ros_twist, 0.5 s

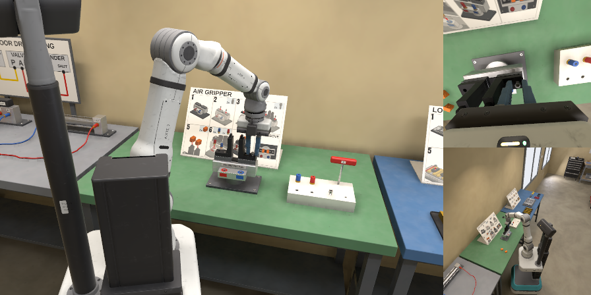R 340 -357 141, 0 0 -100, -45 -90 0, 20. Base. Camera -727 -76 678, 89 -14 -43, -15 -99 2

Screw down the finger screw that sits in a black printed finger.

twist: {linear: {x: -0.001, y: -0.001, z: 0.000}, angular: {x: 0.00, y: 0.00, z: 2.25}}
gripper: {position: 0.020}
cmd_vel: {linear: {x: 0.000, y: 0.000}, angular: {z: 0.000}}
